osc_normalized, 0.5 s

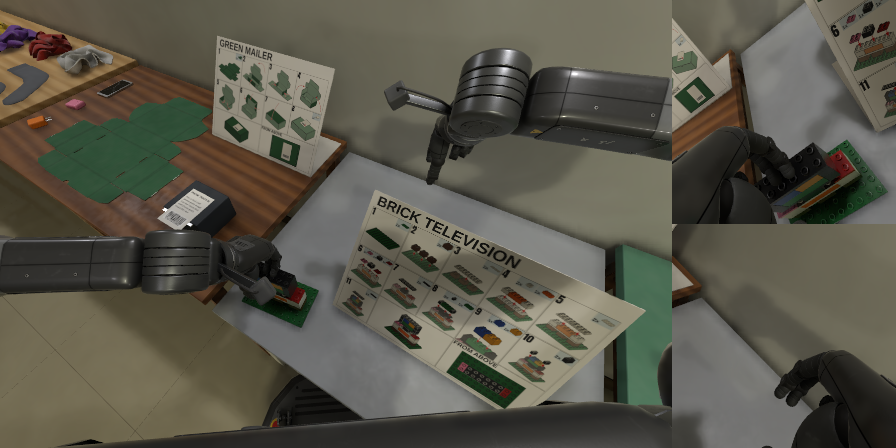R 459 -220 283, 0 0 -100, 92 -38 0, 46, tips 15 16 124, 24 77 126, 7 77 125, -10 40 66, -21 39 60. L 311 120 145, -10 6 -99, -89 45 12, 40, tips 15 -17 125, 24 -72 124, 6 -73 123, -10 -41 66, -21 -39 59. Base. Camera 82 -7 636, 59 -4 -81, -7 -100 0

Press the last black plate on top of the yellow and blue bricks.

[0.011, 0.008, -0.004, 0.000, 0.000, 0.000, 0.03, 0.000, 0.000, 0.000, 0.000, 0.000, 0.000, 0.000, 0.000, 0.000, 0.000, 0.000, 0.000, 0.000, 0.000, 0.000, 0.026, -0.023, 0.189, -0.030, -0.026, -0.009, 0.04, 0.000, 0.000, 0.000, -0.004, 0.008, 0.004, -0.003, -0.002, 0.003, 0.000, 0.000, 0.000, 0.000, 0.000, 0.000, 0.000, 0.000, 0.000]
